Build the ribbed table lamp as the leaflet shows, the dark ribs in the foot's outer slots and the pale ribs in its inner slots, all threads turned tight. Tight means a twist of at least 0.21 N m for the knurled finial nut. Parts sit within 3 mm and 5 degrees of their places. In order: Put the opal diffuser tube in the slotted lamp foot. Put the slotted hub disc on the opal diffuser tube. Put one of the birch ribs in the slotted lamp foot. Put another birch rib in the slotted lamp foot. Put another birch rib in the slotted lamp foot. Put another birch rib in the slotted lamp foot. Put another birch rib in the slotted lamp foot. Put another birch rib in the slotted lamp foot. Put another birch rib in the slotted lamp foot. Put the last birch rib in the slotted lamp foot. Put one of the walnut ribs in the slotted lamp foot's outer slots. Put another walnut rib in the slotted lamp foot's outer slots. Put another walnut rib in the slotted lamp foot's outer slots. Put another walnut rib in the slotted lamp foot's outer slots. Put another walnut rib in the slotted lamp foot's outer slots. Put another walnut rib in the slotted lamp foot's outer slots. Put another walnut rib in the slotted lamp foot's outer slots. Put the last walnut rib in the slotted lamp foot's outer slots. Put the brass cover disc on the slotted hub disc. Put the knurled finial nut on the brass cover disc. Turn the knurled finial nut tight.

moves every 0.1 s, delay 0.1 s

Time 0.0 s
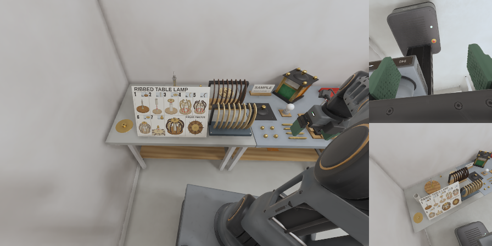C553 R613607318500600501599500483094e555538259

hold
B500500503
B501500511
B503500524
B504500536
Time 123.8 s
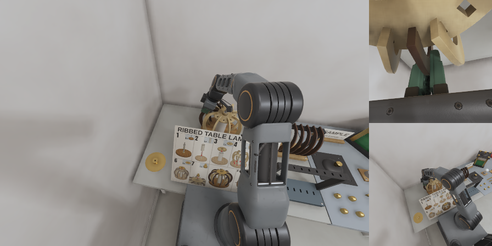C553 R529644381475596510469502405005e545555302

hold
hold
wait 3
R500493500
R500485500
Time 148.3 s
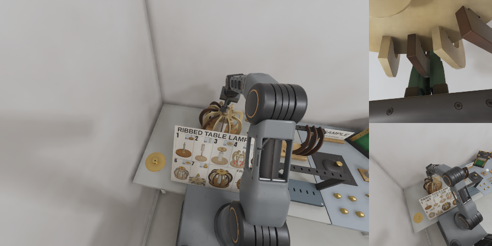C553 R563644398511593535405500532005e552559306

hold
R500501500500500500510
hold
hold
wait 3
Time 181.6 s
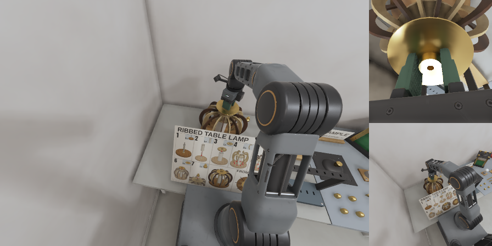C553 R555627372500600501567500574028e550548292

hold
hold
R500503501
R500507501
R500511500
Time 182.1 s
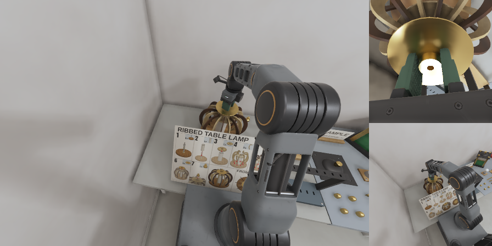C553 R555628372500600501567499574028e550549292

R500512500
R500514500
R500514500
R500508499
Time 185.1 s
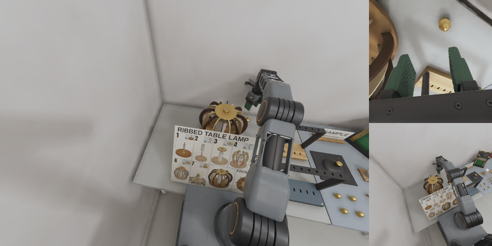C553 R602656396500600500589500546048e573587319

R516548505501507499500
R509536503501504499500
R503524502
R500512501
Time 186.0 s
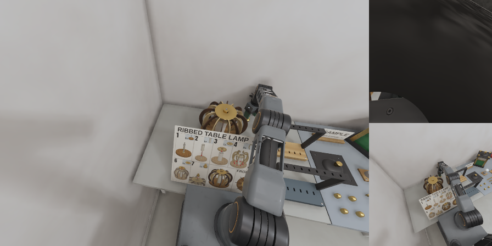C553 R607674398500600501592499540048e576600322

R500514500
R500517500
R500520499
R500518500
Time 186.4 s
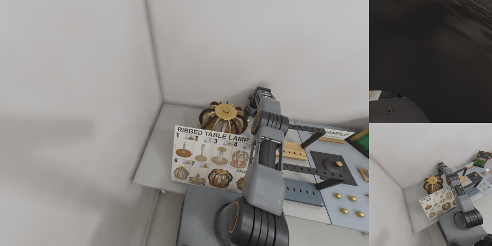C553 R607679398500600501592499540048e576603323

R500512500
hold
hold
hold
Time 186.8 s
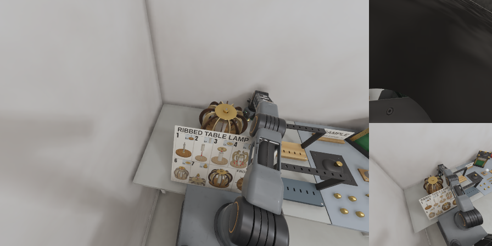C553 R607684398500600501592499540048e577607323

R500500500500500500493
hold
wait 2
R500500500500500500493
hold
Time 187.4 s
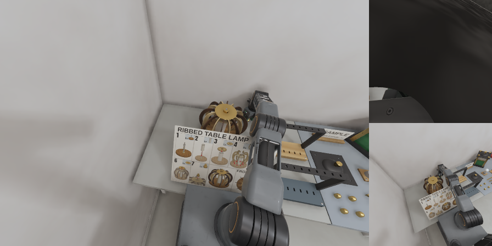C553 R607684398500600501592499540037e577607323

R500500500500500500493
hold
R500500500500500500493
hold
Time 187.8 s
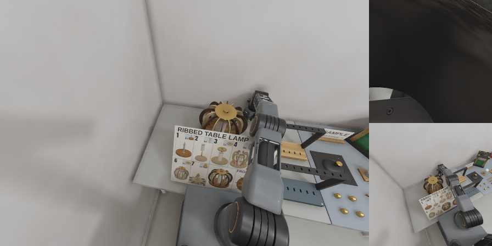C553 R607684398500600501592499540028e577607323

hold
hold
R500497500
R500491500
R499480499500496500500
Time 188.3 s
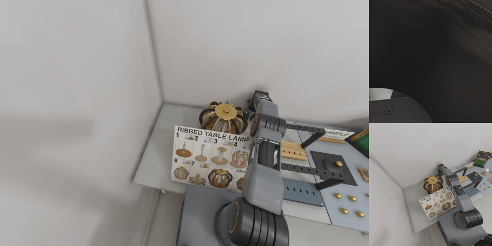C553 R607683398500600501592499540027e577605323

R498468498500489500500
R494456496500479500500
R488447492500469500500
R481444488500463500500
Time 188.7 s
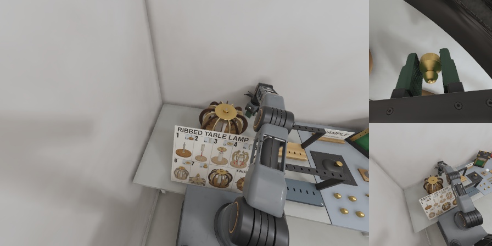C553 R604665396500600502575499566027e574589320

R475445484499461500500
R471449482499461500500
R467452482499461500500
R465454482499461500500
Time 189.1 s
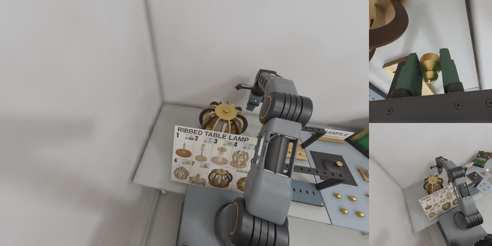C553 R592642389501600502526498597027e566568311

R464456482499461500500
R463459482500461501500
R463461482500461501500
R464466483499461500500
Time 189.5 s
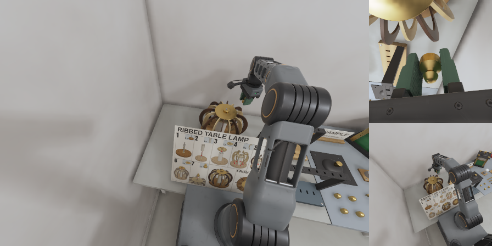C553 R578626382500600502474498597027e560557302

R464471484499461500500
R466480485499461500500
R469491487500461500500
R474507490500464500500
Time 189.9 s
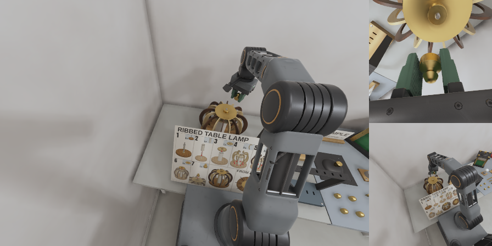C553 R562616375500600501424499565027e553549293

R480521493500470500500
R487527496500479501500
R494524499500489501500
R499515500
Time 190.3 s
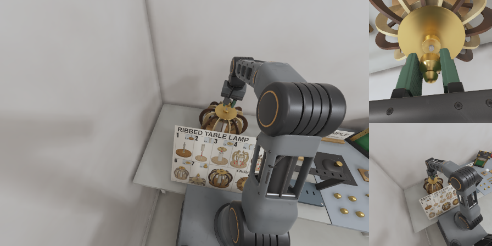C553 R555625372500600502405499530027e550548291

R500506500
hold
hold
R500503500
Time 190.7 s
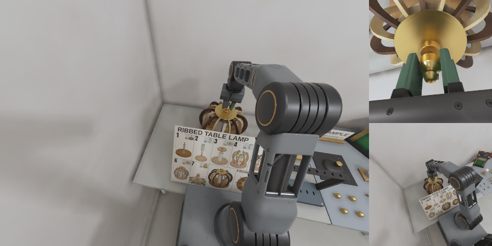C553 R555627372500600502405499530027e550548292

R500506500
R500507500
R501506500
R501504500
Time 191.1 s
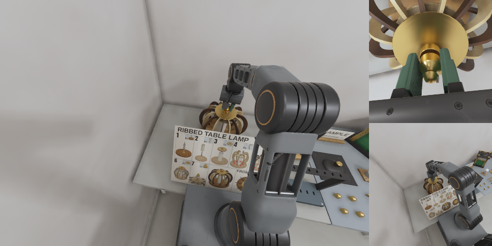C553 R555630372500600502405499530027e550549293

hold
hold
R500501500500524500490
R500501500500549500500
R500501500500559500500
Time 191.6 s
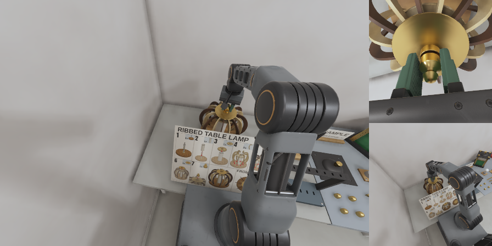C553 R555630372500600502415499553027e550549293

R500501500500559500500
R500501500500559500500
R500501500500559500500
R501501499500559501500
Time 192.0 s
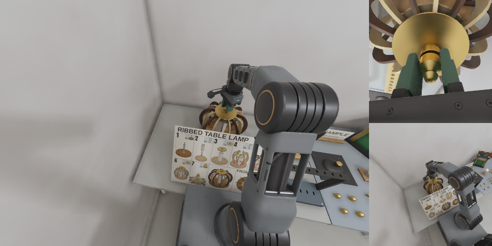C553 R555630372500600501488499599027e550549293

R501501499500559501500
R501501499500559500500
R500501499500558500500
R500502499500558500500
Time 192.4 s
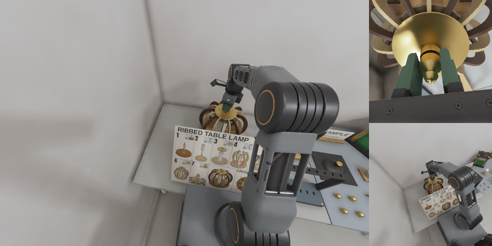C553 R555630372500600502561499579027e550549293

R500502499500558500500
R500502499500558500500
R500502499500559500500
R500502499500559501500
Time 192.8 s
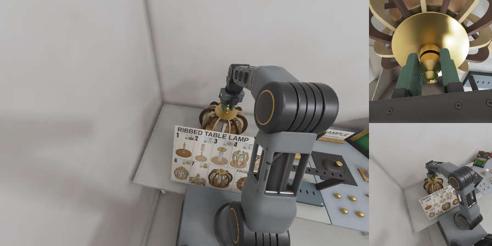C553 R555630372500600502600500492027e550549293

R500502499500559501500
R500502499500559501500
R500501499500558500500
R500501499500558500500
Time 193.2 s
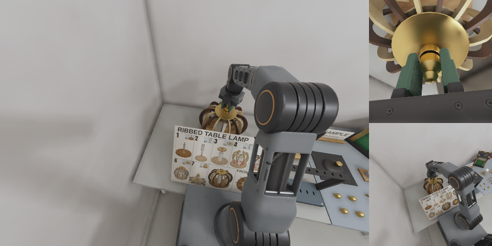C553 R555630372500600501556501417027e550549293

R500501499500558501500
R500501499500559501500
R500501499500559500500
R500501499500558500500
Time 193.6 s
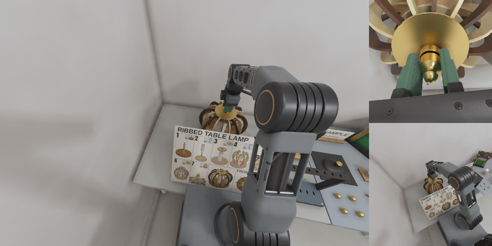C553 R555630372500600501471501404027e550549293

R500502500500554500510
R500502500500534500509
R500502500500512500500
R500502500500502500500
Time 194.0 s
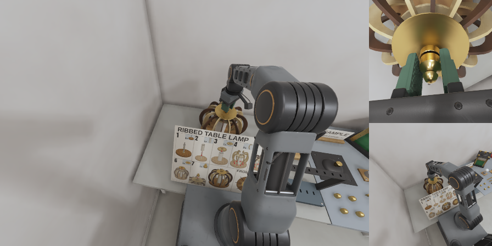C553 R555630372500600501421501439027e550549293

hold
hold
hold
hold
R500499500500475500500
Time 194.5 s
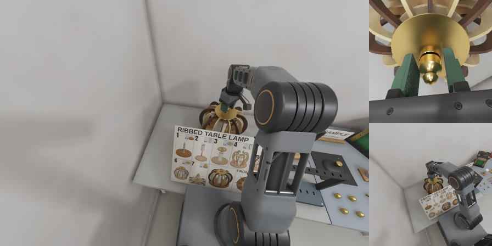C553 R555631372500600501420501440036e550549293

R500499500500451500500
R500500500500442500500
R500500500500442500500
R500500500500441500500
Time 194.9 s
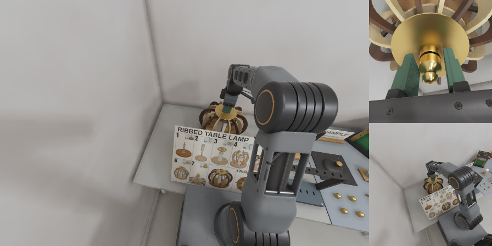C553 R555631372500600501488501401036e550549293

R500500500500441500500
R500500500500441500500
R500500500500442500500
R500500500500442500500
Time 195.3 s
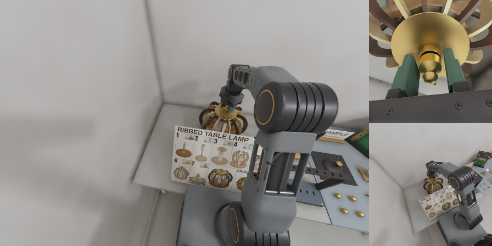C553 R555631372500600501569501428036e550549293

R501500500500442500500
R501500500500441499500
R500499500500441499500
R499499500500442500500
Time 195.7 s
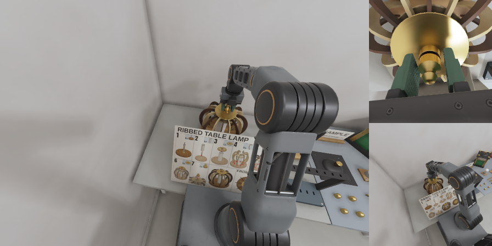C553 R555631372500600502600500498036e550549293

R500500500500442500500
R501500500500442500500
R500500500500441499500
R500500500500441499500
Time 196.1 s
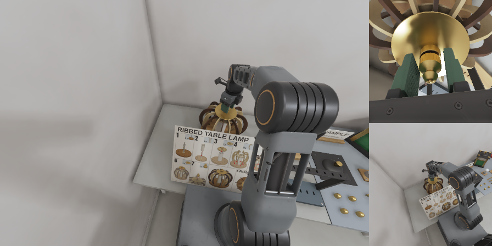C553 R555631372500600502556499583036e550549293

R500500500500442500500
R500500500500442500500
R500500500500441500500
R500500499500441499500
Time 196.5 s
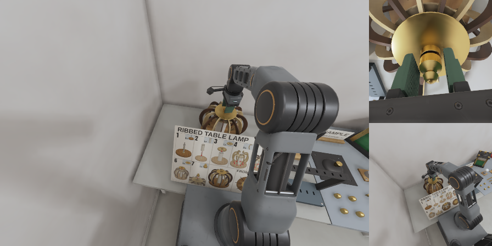C553 R555631372500600502471498596036e550549293

R500500500500441499500
R500499500500442500500
R500499500500446500464
R500500500500467500500
